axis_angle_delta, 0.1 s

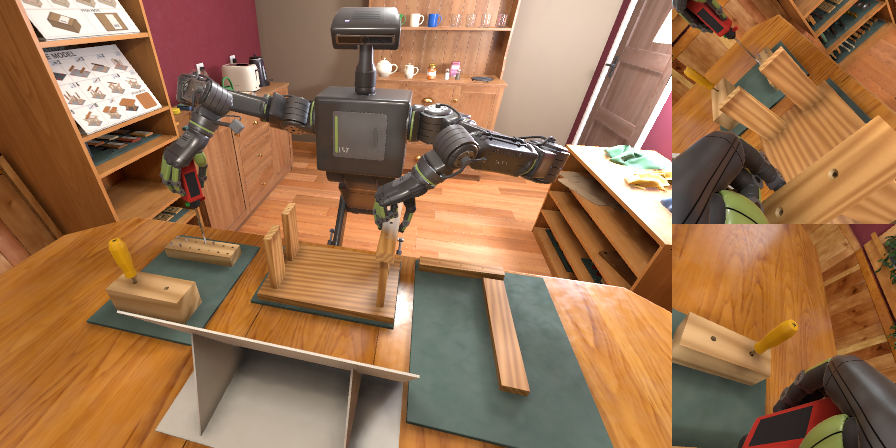R 437 -365 1025, -5 -16 -99, 91 -41 1, 36, tips 15 20 124, 21 72 125, 4 72 125, -12 71 122, -27 86 110. L 430 137 982, 5 1 -100, 0 100 1, 19, tips 15 -23 124, 15 -69 125, 7 -45 63, -10 -42 56, -22 -42 51. Base. Camera 1055 164 1397, -81 -20 -56, -24 97 0

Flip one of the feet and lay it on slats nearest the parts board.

right position: 0.0 0.0 0.1; rotation: -0.95 -0.26 0.16 0.1; gripper: 2.1; thumb: 0.2 3.1 -0.9; index: -0.1 -1.7 -0.5; middle: 0.0 -1.0 -0.3; ring: 0.1 -0.5 -0.1; little: 0.0 0.0 0.0
left position: 0.0 -0.1 -0.1; rotation: -0.91 -0.42 -0.01 0.3; gripper: 0.4; thumb: 0.1 -1.3 -0.3; index: 0.2 1.3 -0.3; middle: 0.0 0.0 0.0; ring: 0.0 0.0 0.0; little: 0.0 0.0 0.0
